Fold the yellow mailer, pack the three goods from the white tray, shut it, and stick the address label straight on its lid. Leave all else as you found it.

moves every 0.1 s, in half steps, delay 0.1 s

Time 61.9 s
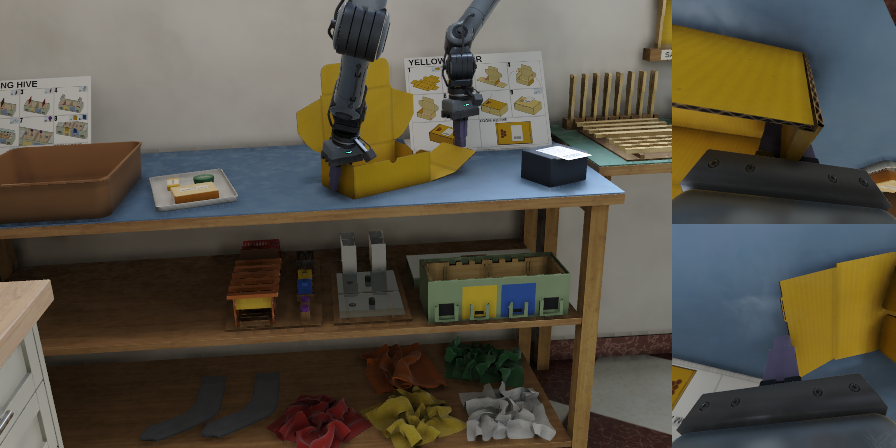C520 R578617722501600500414501448000e622500762 L494631672482594528414499448014e511529581

R461438475e479490506
R493488496
R531542518
R549566528
R543568526
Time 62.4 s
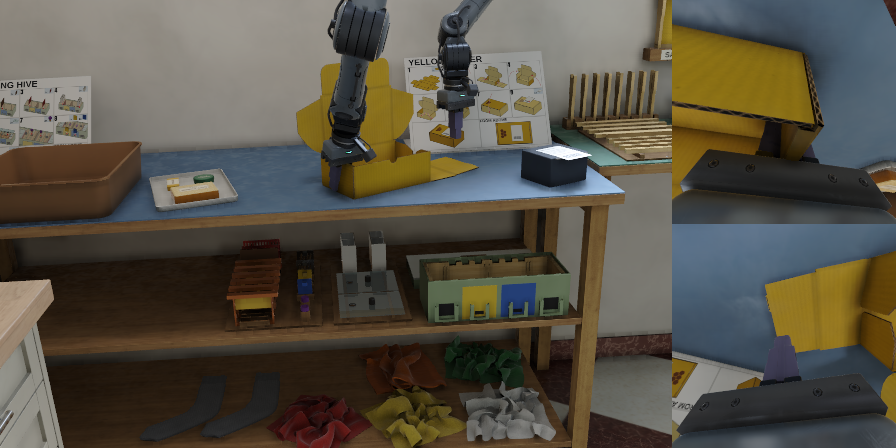C520 R579618722500600500414500448000e624500762 L494631672482594528414499448014e511529581

R535564521e505516488
R523558514e493518486
R508546506e487522484
R500534500e487520484
R494520498e488514490
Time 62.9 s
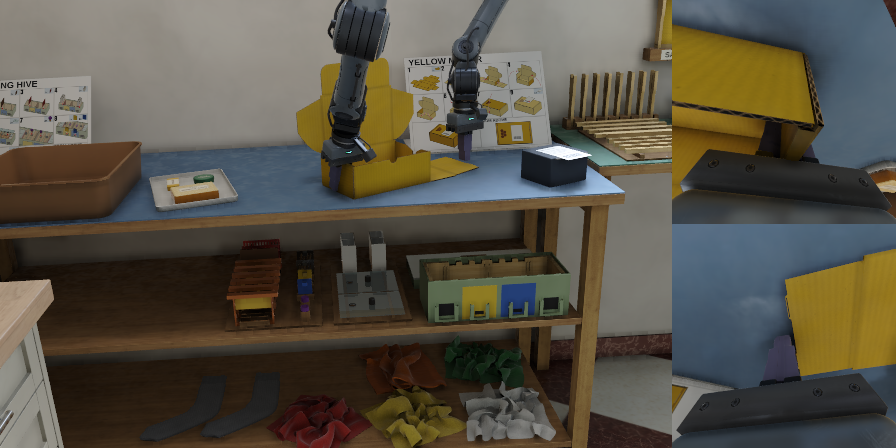C520 R583633725500600500414500448000e622505758 L494631672482594528414499448014e511529582

R491502495500502503500
R493478496495502509500
R494458495489500519540
R483440489487500528540
R473430483487500534540e557456522
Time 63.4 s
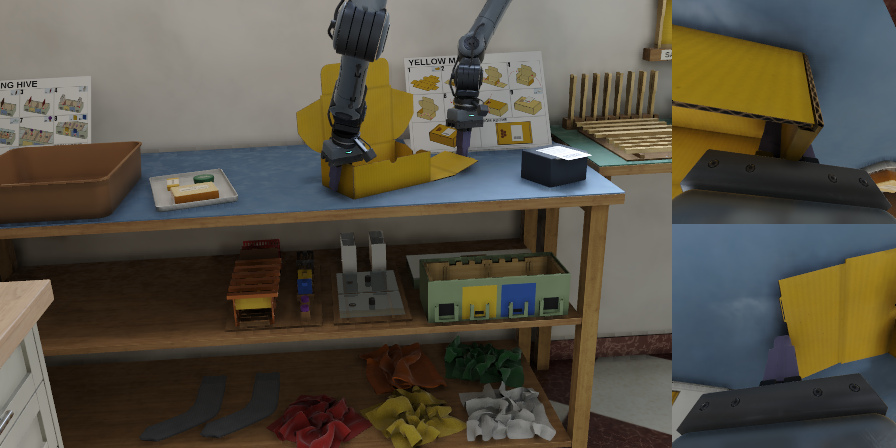C520 R580625723487599494415485450000e630500761 L494631672482594528414499448014e511529581

R462426476488502537540e551460517
R457430474488504537540
R453444472489504535540
R453460472489504535540
R453480472486502535540
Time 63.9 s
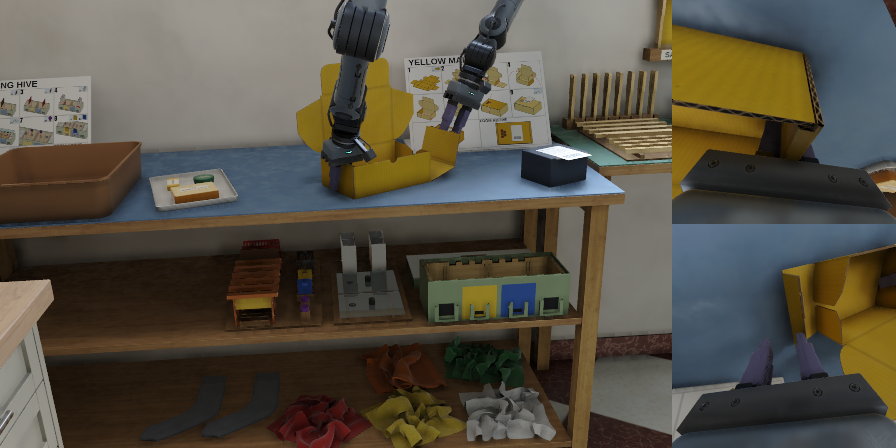C520 R568608716454588485424452455049e642493763 L494631672482594528414499448014e511529581

R453500472486502532500
R453516472488502527500
R456528471492502519500e468544476
R458530473497504510500e461542478
R456526471502504504500
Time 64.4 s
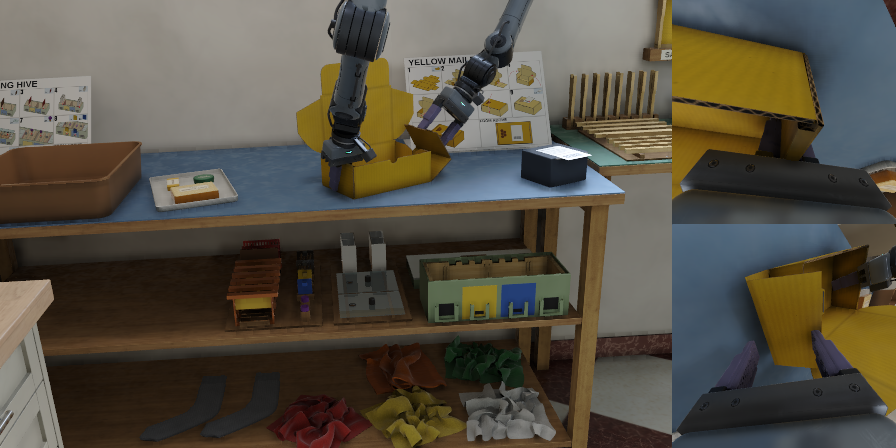C520 R555612708436573479436433462074e636504757 L494631672482594528414499448014e511529582

R452518470
R446508468503502500500
R446500468505502497500
R450496469511502491500e453518487
R465500479515504482500
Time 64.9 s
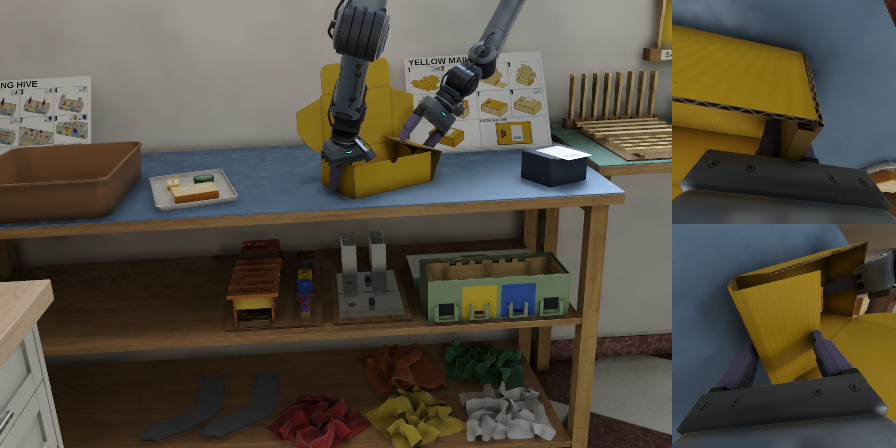C520 R541614700437576484434437460075e626511752 L494631672482594528414499448014e511529582

R485506490521504475500
R497512497523502472500
R500516500524504471500
R504522501526504472500e455520476
R507526504527502473500
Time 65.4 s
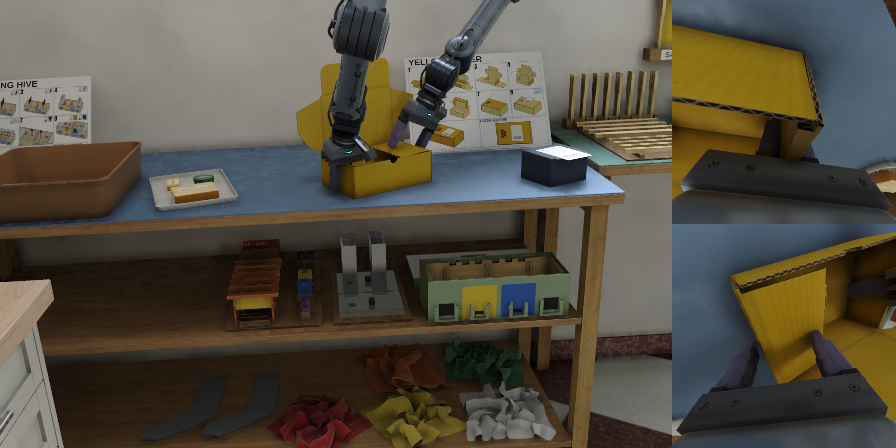C520 R538618698458591505419465452075e615515747 L494631672482594528414499448014e511529582

R512528507527502473500
R518528510526502472471
R523528514525502474500
R524528515524502478500
R521528512514500486500
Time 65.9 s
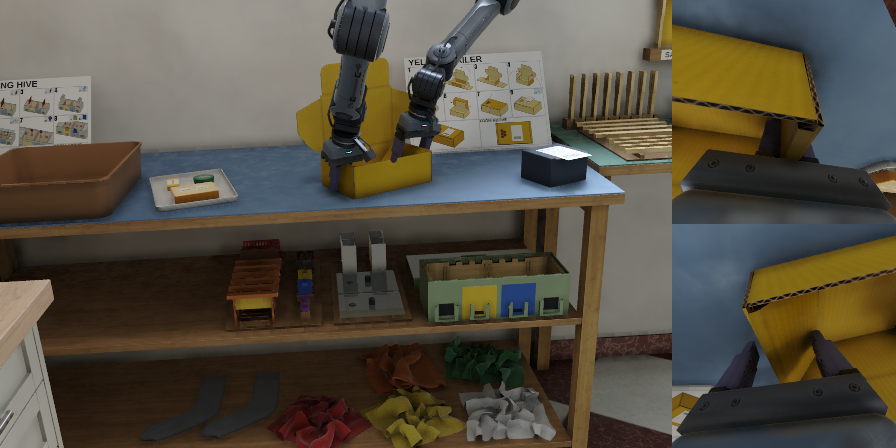C520 R543625701480594528414497449075e608522737 L494631672482594528414499448014e511529582

R513526506
R507516504
R505506504
hold
R508504506501500498460
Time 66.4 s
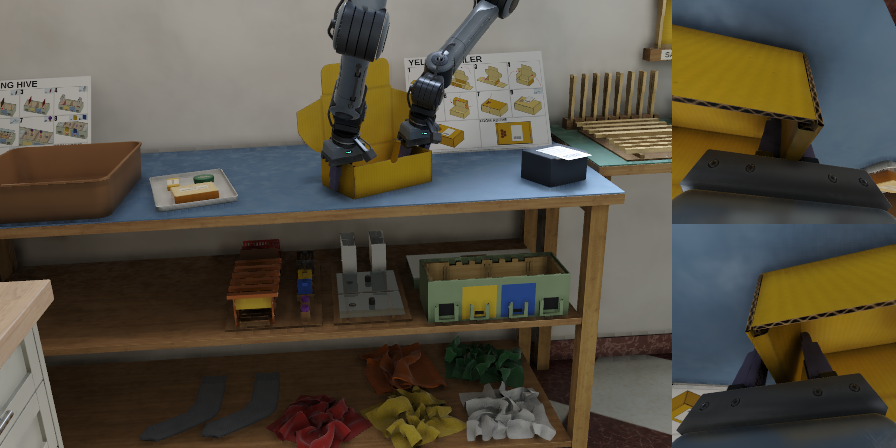C520 R543628701482594529414499449046e607523735 L495631672482594528414500448014e511529582

R508504506501500498460
R511504509503500497467
hold
hold
R507506504e491500498
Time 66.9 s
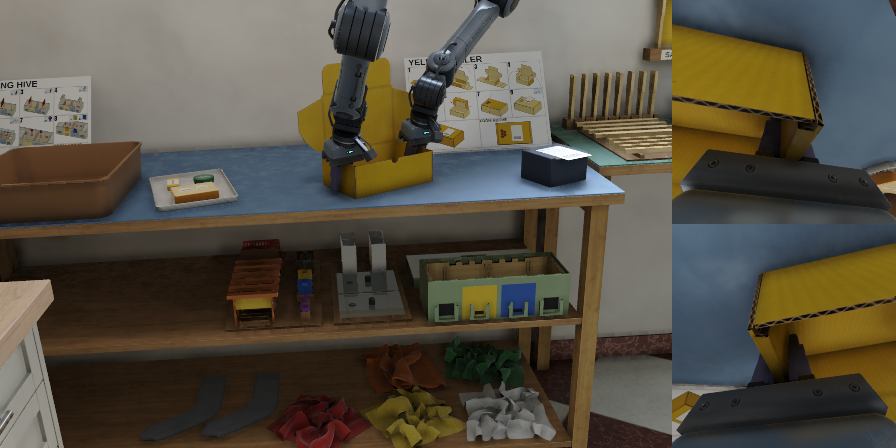C520 R544628702481594528414498449016e607523736 L495631672483594528414500449014e511529582

R509506505e494498501
R509506505
hold
hold
R507506504501500498510
R507506504501500498507
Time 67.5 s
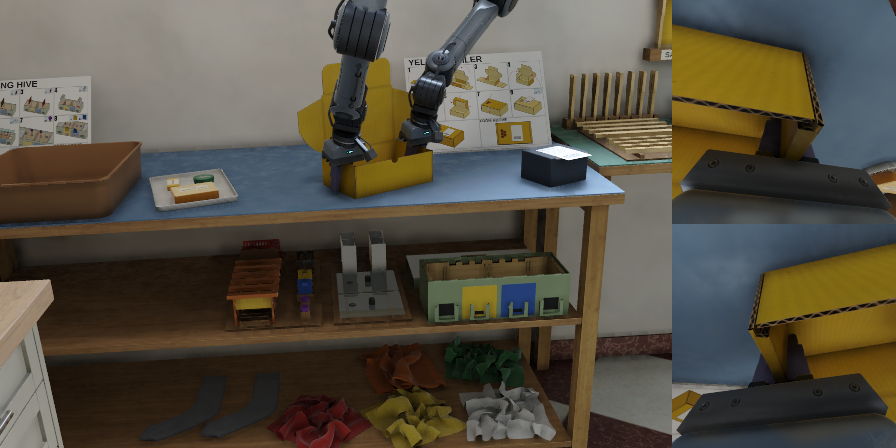C520 R544628702482594529414499449015e607522736 L495631672483594528414500449014e511529582

hold
hold
hold
R500500500
hold
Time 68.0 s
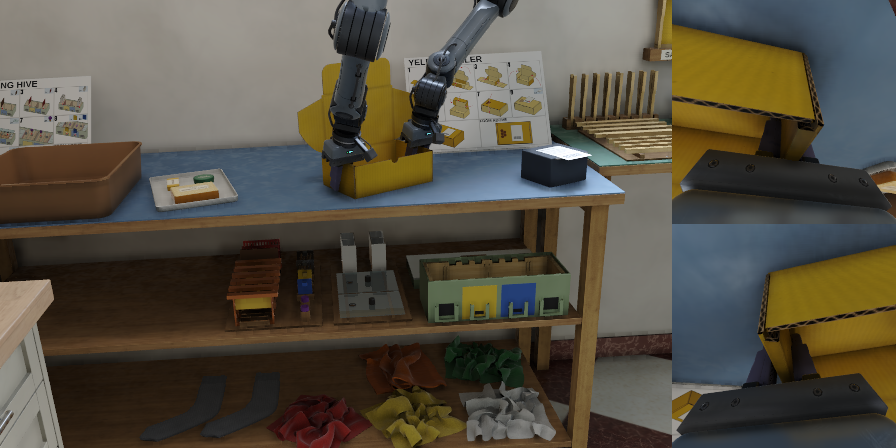C520 R545629702482594529414500449022e607523736 L495631672483594528414500449014e511529582

R498498499
R497498497500500500478
hold
hold
hold
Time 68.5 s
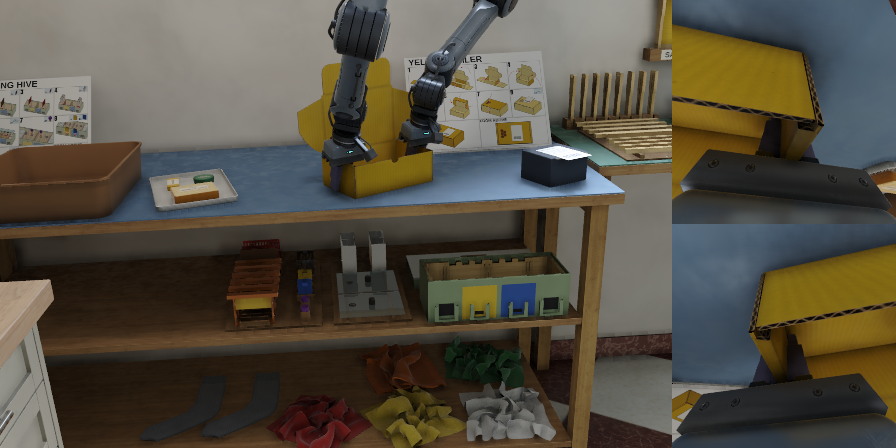C520 R545629702482594529414500449013e606523736 L495631672483594528414500449014e511529582

hold
R506500502
R507500504
R509500505
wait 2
R505510504500500500508
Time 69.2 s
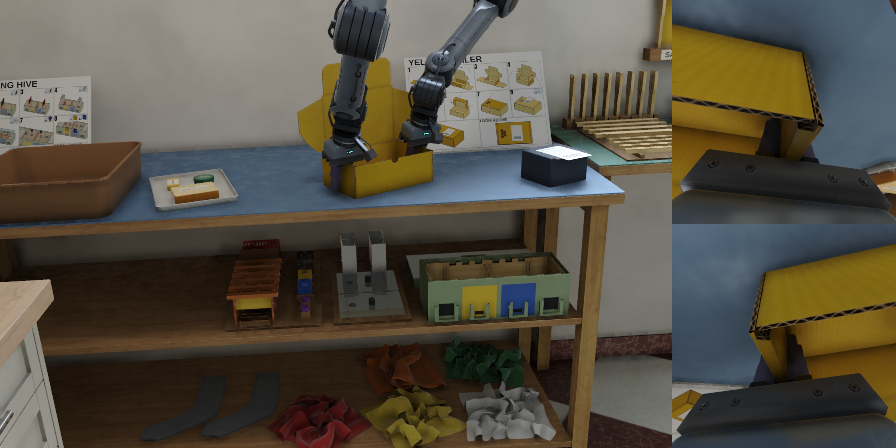C520 R545629702483594529414500449013e607523736 L495631672483594529414500449014e511529582

R503520503
R500530500
R498538499
R498536499
hold
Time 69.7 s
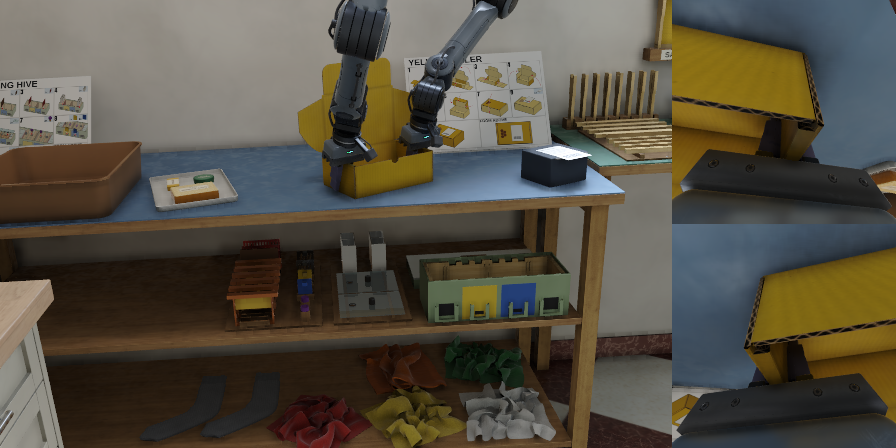C520 R545631702484595528414500449014e606524734 L495631672483594528414500449014e511529582

hold
R499520502503500503520 L498512496502500501520
hold
R497520503506500502500
hold
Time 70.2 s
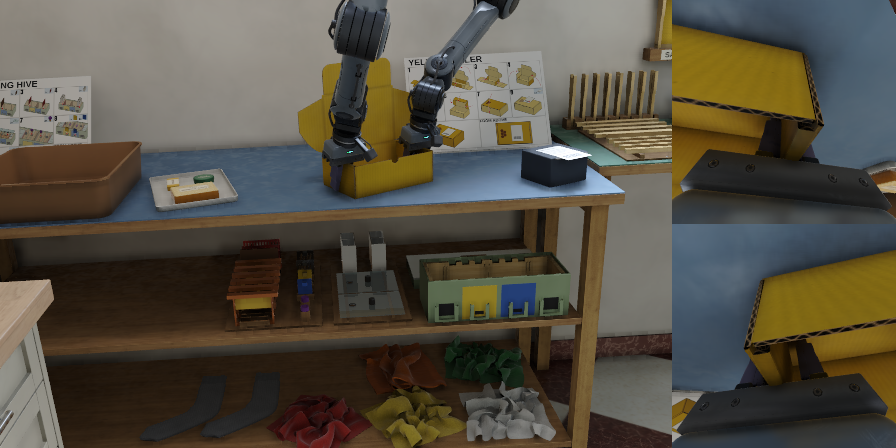C520 R545632701483595527414499449034e606524734 L495631672483594528414500449014e511529582

hold
L500512497
R499512504 L500504497
R499474504 L500468497
R502430501e519488527 L499424494
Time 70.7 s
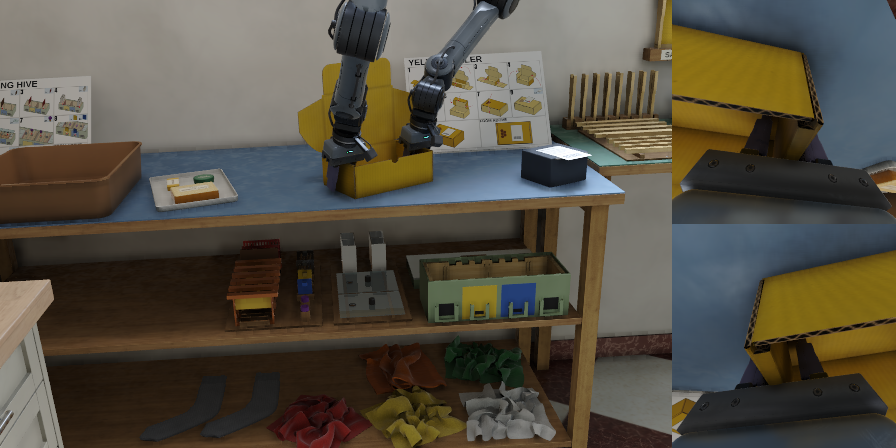C520 R545629702483595528414500449034e607523735 L495629672482594528414499449034e511528580

R505402494500500497500e541488526 L499402489497500497500e487478453
R512398495494500495500 L499404476492500494500e496480458
R521400500494500498500 L501424449491500495500
R525400505494500501500 L506448419488500495500
R524400512496500505500 L506464403488498495500
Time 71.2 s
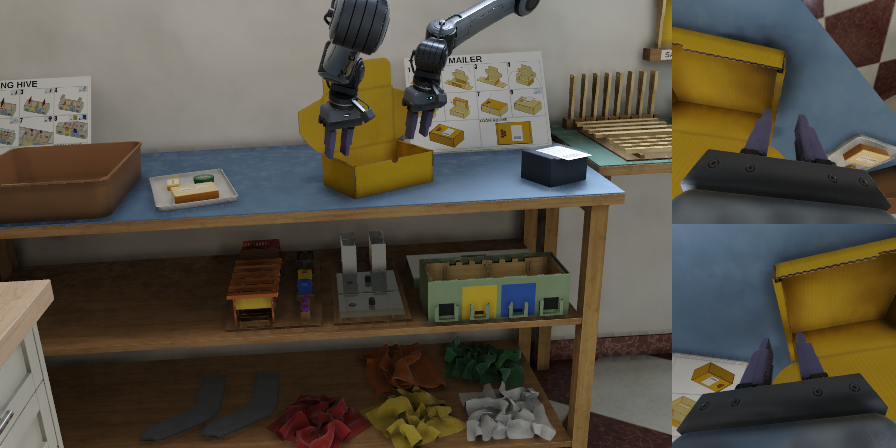C520 R549601701484596523414498449034e626523736 L496606660486597521414499449034e511522565

R523400519498500506500 L504474399488498498500
R523400519499500504500 L505478397490500499500
R524400518501500506500 L506478396491500498500
R523400519499500507500e574512374 L505478397490498497500
R523406522501500506500e556508364 L505478400488498498540
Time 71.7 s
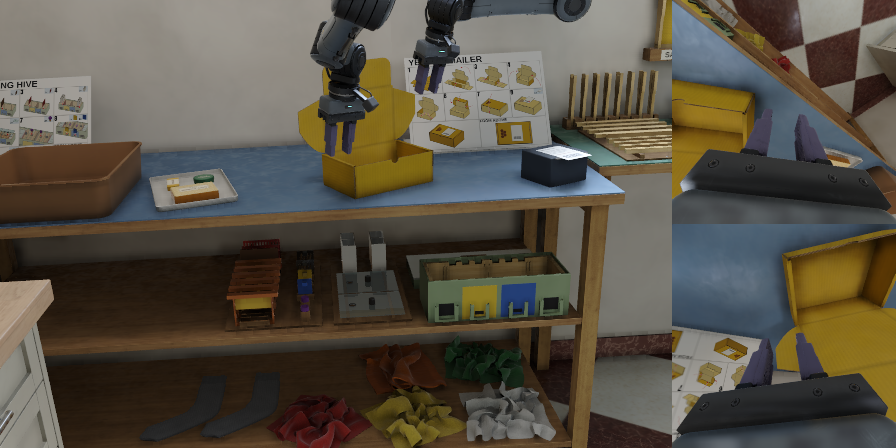C520 R555573706478595521415492449034e650527710 L497599632488599512415496448034e511508546

R517442514 L505478397488498498540
R505480507 L505478397488500498540e471418447
L504476402491500498540
L505478397491498498540
L506478396488498498528
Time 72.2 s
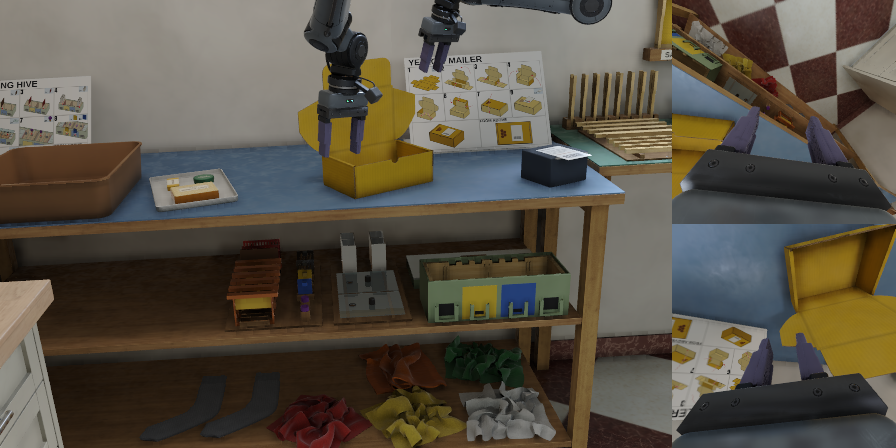C520 R557566708478595521415491449034e654527699 L498592603489599502415492448081e503484532

L506478403490500499500
L504482423493500499500e423406514
L505488441494500498500e390418551
L503490453496500499500
L504488449494500501500
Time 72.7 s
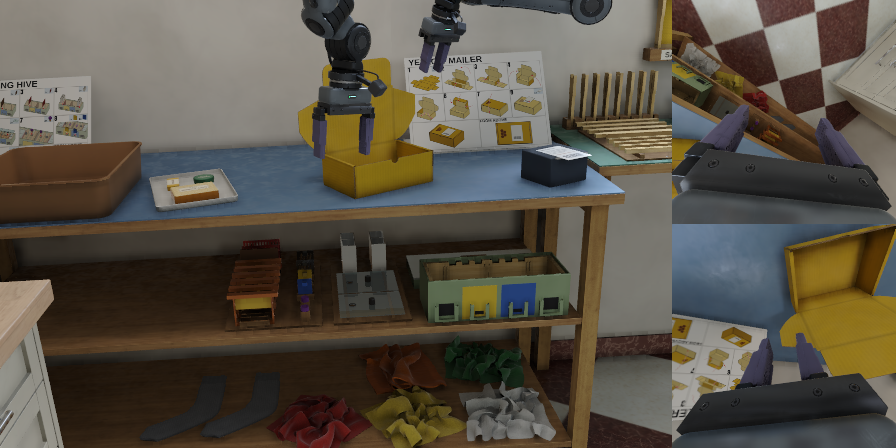C520 R557566708478595521415491449034e654527700 L499587583490599495415489448094e479459540

L506484427491498498500e426450566
Re500500497 L504478407491498498500e451448553
L501476399491500498500e475452534
L506476396488500498500e491462514
Re503502500 L508476397488500498500e503468500
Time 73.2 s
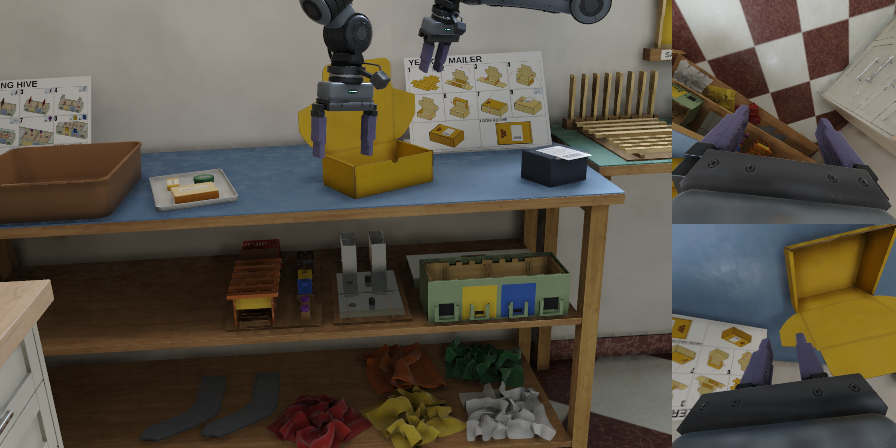C520 R557566708478595521415491449034e654527700 L500581558492599487415486448094e467446552

L506476396490498499500e505474497
R501500498 L506476396491498498500e507476495
L509476396490500497500e509482492
L508476397488500498500e505490497
Re500500500 L508476397488500498500e497498503
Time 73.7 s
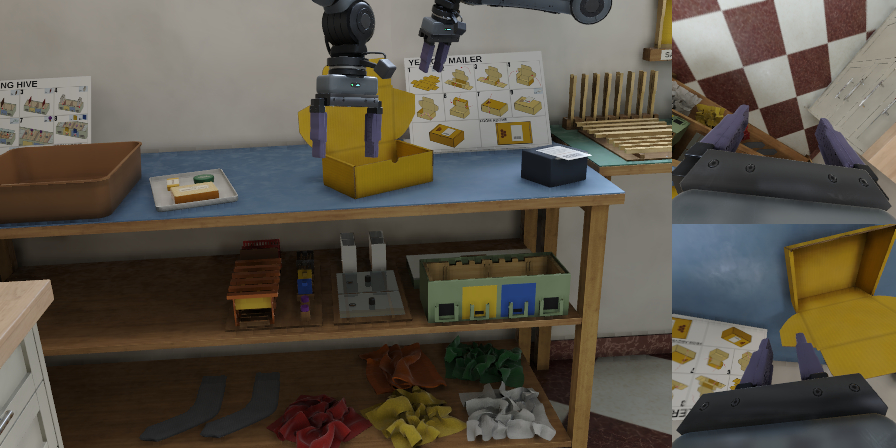C520 R558566708478595521415491449034e654528699 L502575529494597477416483449094e469440551

L507476399490498499500e500502500
Re500496503 L507476404491498498500e508498491
L504484439494500498500e508496491
hold
L500502500
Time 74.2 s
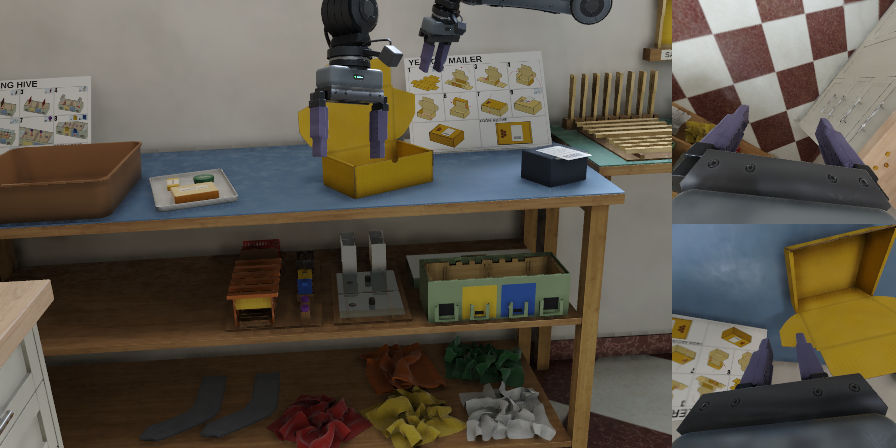C520 R557566708478595521415492449034e654528699 L503570510495596472416481450094e469440550

hold
L500500500
hold
L500502503
R498500499 L500502503
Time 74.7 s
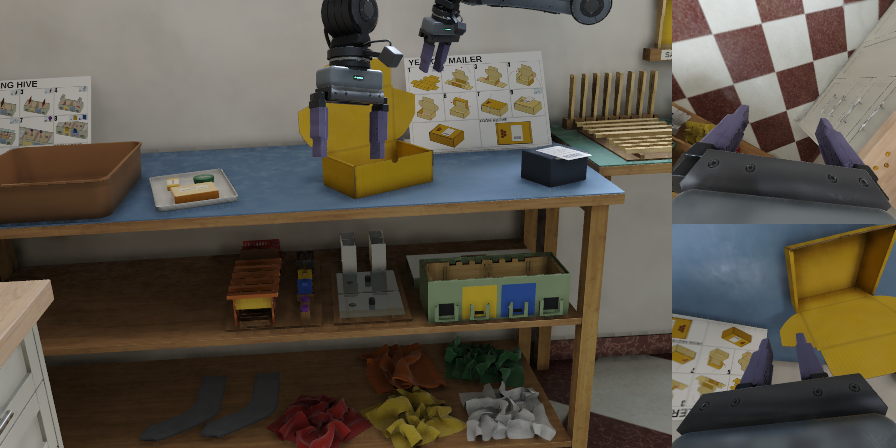C520 R557566708478595521415491449034e654528699 L503570510495596471416481450094e469440550

hold
L499500502
hold
hold
B500500498
B502499491
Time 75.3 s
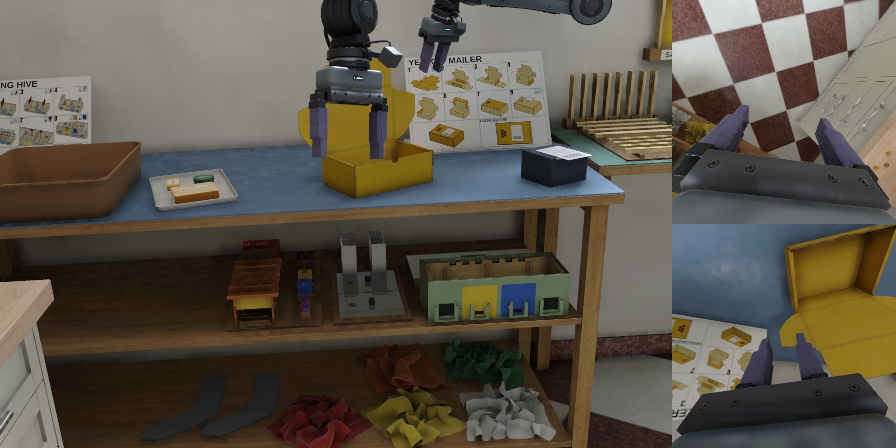C520 R557566707478595521414491449034e654528699 L502570510495596471416481450094e469439551

B506497481
B508495471
B509493461
B511491452
B513489444
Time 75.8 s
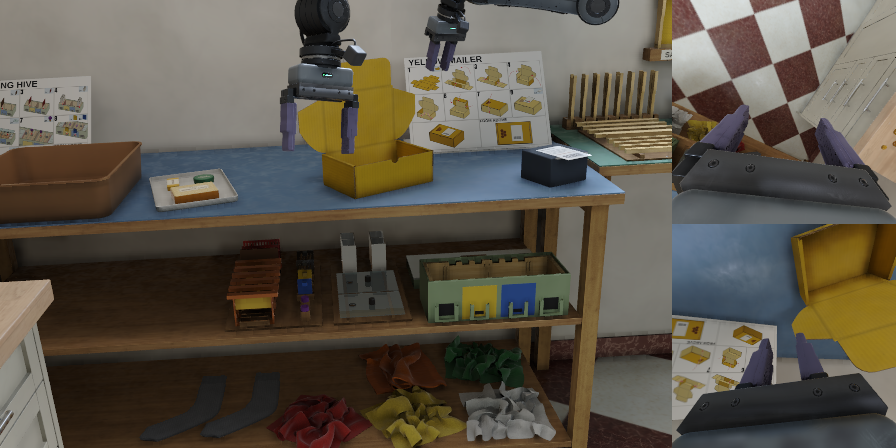C520 R565566715481595524409491460034e660528695 L486570527492596472410481461094e458439571

B515488437
B517488431
B520488427
R499500502 B521489424
B522489424
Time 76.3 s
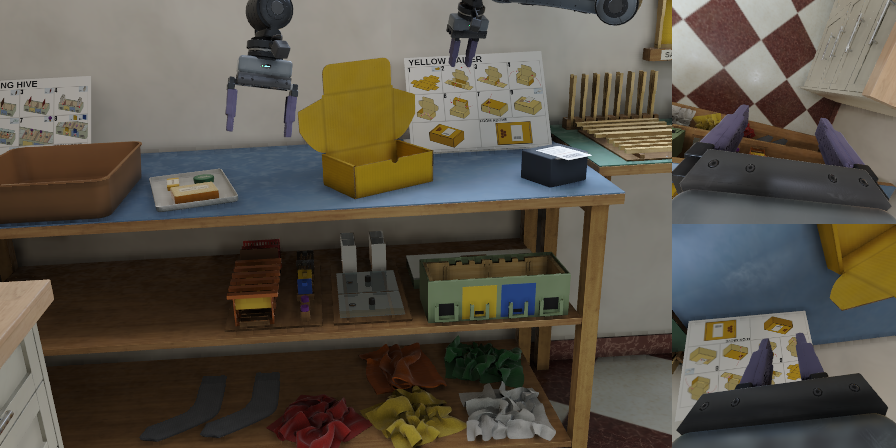C520 R584566731488595528401491486034e669528685 L456570570484596475403481487094e441439620

B522490424
B521490425
B521491428
B519492433
B518492439
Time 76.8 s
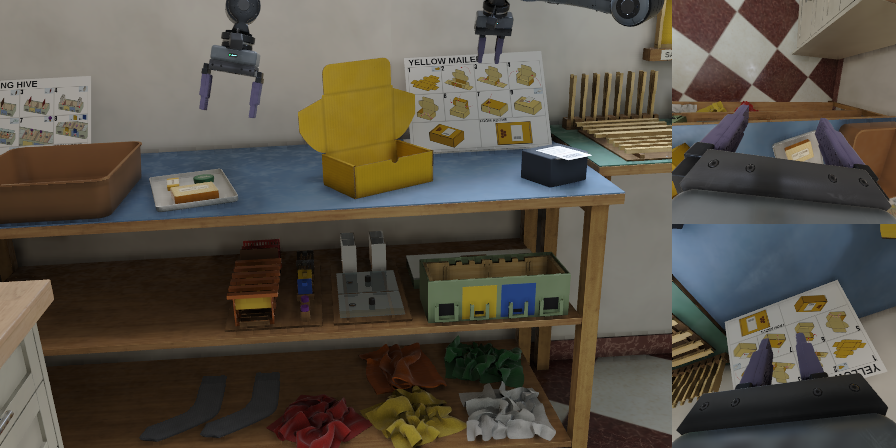C520 R605566740496595531401491514034e674528673 L437570622478596481403481515094e437439674

B516493445
B513494454
B511496463
B508497472
B505498482
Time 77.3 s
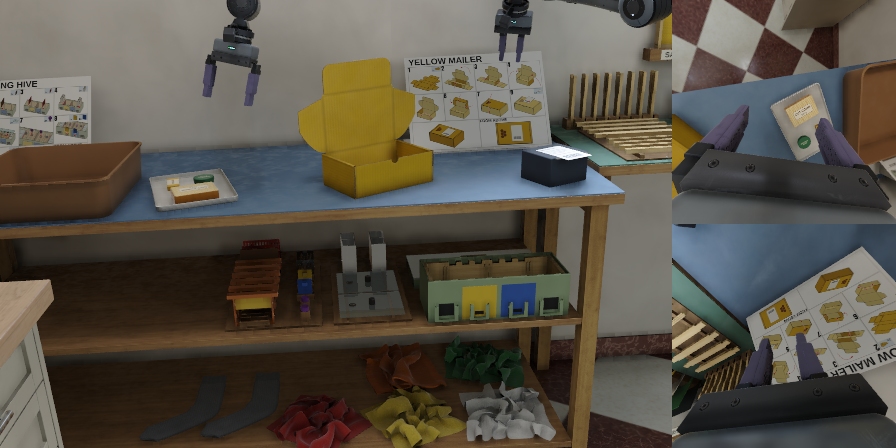C520 R618566743501595531405491531034e675528665 L434570655475596485407481531094e442439706

B502499493
hold
hold
hold
hold
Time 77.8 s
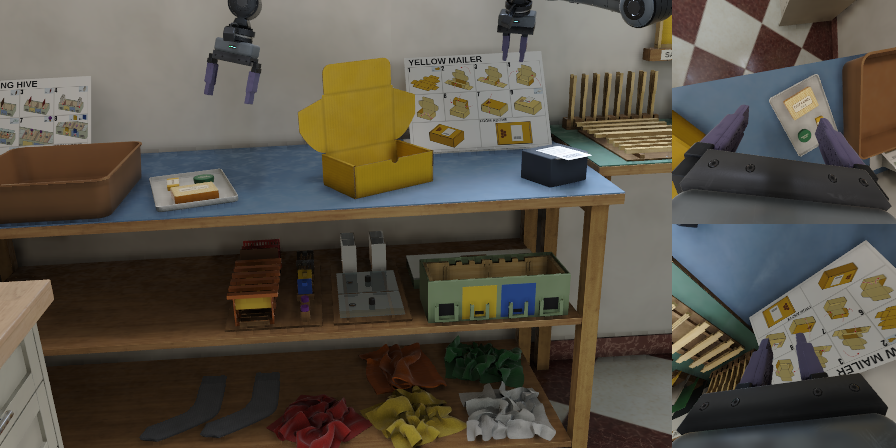C520 R619566743502595531406491532034e676528664 L433570657475596485407481532094e443439708

R500502500 L500502500
R500512500e500512500 L500512500e500512500
R500524500e498526499 L500524500e500524500
R500536500e498536499 L500536500e500536500
R500546500e508538506 L500546500e500542497
R500552500e515538513 L500552500e498548493
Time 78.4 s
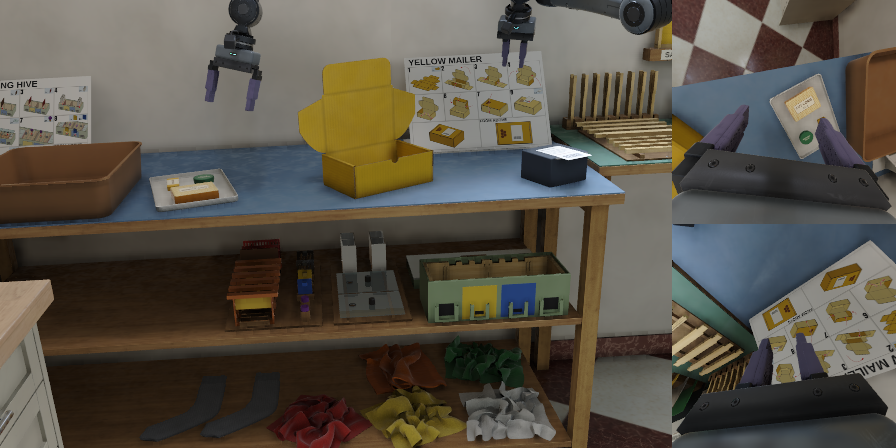C520 R619573743502595531406491532034e677535665 L433577657475596485407481532094e442447708

R501546498e509538508 L500546500e500542497
R500540500e500538500 L499538502e500538500
R500534500e495538496 L500534500e500536503
R500536500e500538497 L502536501e502536501
R498538499e500540500 L500538500e500538500
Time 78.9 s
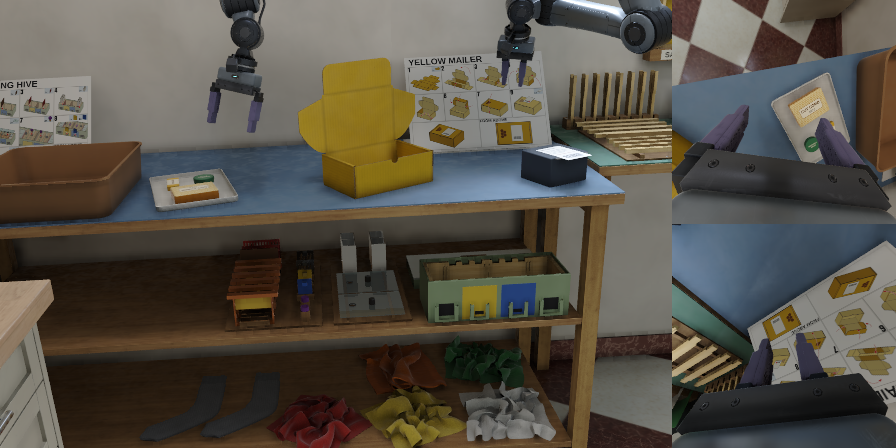C520 R619585743502595531406491532034e678545666 L434589657475596485407481532094e442459707

R500538500e498540499 L500538500e502540501
R500538500e500540500 L500540500e500540500
R500540500e498540499 L500540500e500540500
R500540500e498540499 L500538500e502538501
R500538500e498540499 L499538502e502538501
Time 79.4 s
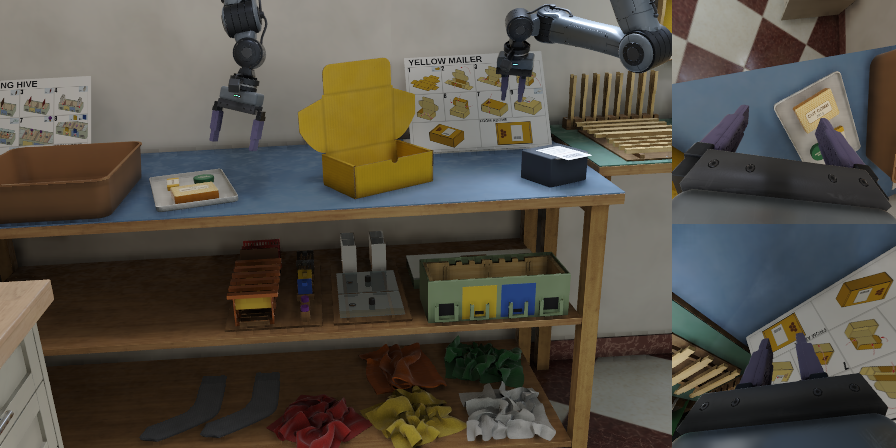C520 R619596743502595531406491532034e678557666 L434600657475596485407481532094e442470707

R500532500e491542492 L500534500e502536504
R500522500e482538485 L500522500e504528508
hold
hold
hold
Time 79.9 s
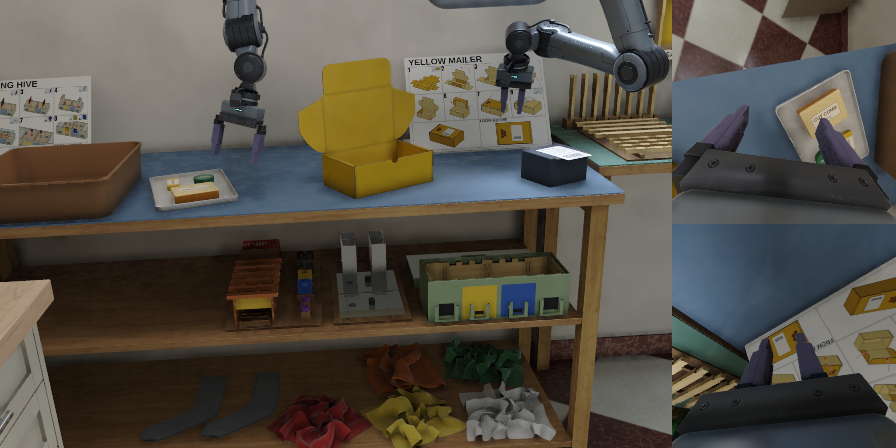C520 R619602743502595531406491532034e675564664 L433606657475596485407481532094e443475709

hold
hold
L485508506502512494500
L473514511505526488500
L467514511507530485500
